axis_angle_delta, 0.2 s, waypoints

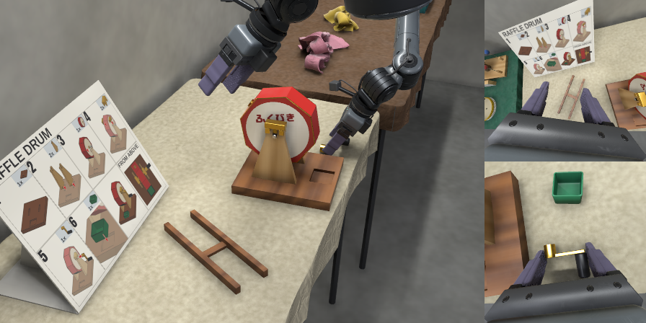R 218 -200 19, 47 -14 -87, -29 -96 0, 76. L 479 188 366, 59 -7 -81, -53 -78 -32, 62. Base. Camera 391 1131 814, 4 -84 -54, -100 -5 0

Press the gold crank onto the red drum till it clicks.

right position: 0.0 0.0 0.0; rotation: -0.36 -0.93 -0.08 0.1; gripper: 6.6
left position: 0.0 0.0 0.0
